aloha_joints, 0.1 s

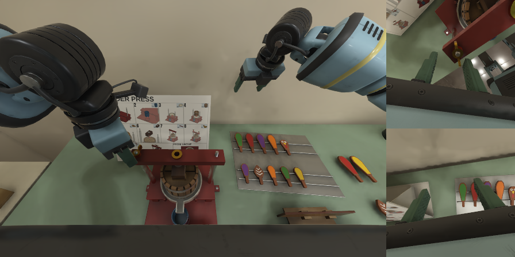R joints 117 39 -78 91 -105 88 47, 617 -210 292, 41 3 -91, 7 -100 0, 80. L joints 120 43 -75 131 -72 102 39, 337 159 282, 1 1 -100, -79 -61 -1, 47. Torso joints 442. Base. Head 0 48. Camera 172 0 553, 67 0 -74, 0 -100 0
[2.100, 0.751, -1.309, 2.293, -1.261, 1.772, 0.675, 0.43, 2.035, 0.675, -1.366, 1.593, -1.827, 1.533, 0.827, 0.73, 0.442, 0.000, 0.000, 0.000, -0.002, 0.836]

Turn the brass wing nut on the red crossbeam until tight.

[2.094, 0.692, -1.322, 2.266, -1.281, 1.763, 0.702, 0.43, 2.036, 0.675, -1.366, 1.593, -1.827, 1.534, 0.828, 0.73, 0.442, 0.000, 0.000, 0.000, -0.002, 0.836]
